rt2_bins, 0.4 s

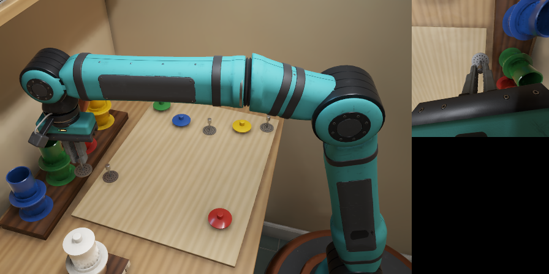R 697 339 152, 0 0 -100, 87 50 0, 11. Camera 125 653 768, 41 -60 -69, -83 -56 0

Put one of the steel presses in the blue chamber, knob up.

0 159 174 166 128 128 128 234
